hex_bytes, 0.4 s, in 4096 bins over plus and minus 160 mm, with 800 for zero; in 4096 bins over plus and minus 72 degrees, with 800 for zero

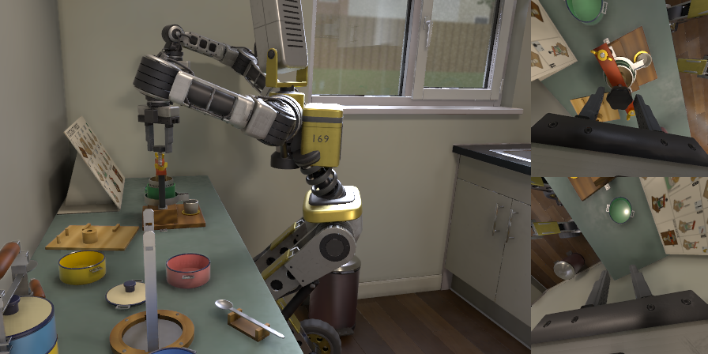R -319 122 1594, 0 100 0, -100 0 2, 36. L -300 246 1273, 0 100 0, 92 0 -40, 52. Base. Camera 465, 1 25 97, 100 -3 0

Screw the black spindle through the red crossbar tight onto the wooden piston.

800800800800800800AC58007FD8057FA8052C7878800800800
